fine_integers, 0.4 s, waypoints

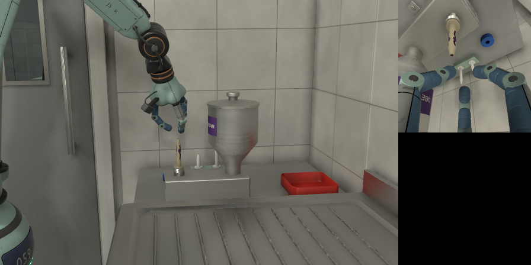R 392 284 196, 18 40 -90, -49 83 27, 29, tips 0 -23 146, 19 11 146, -20 12 146. Base. Camera 459 -824 412, 0 98 -21, 100 0 -1
39201,28405,19566,-6758,27306,5088,2936,0,-2261,14600,1931,1111,14597,-2004,1160,14575,0,0,0

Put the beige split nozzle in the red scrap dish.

39329,25432,18623,-7598,26487,4977,3416,0,-2516,14669,2123,1201,14681,-2195,1299,14658,-4,-8,0
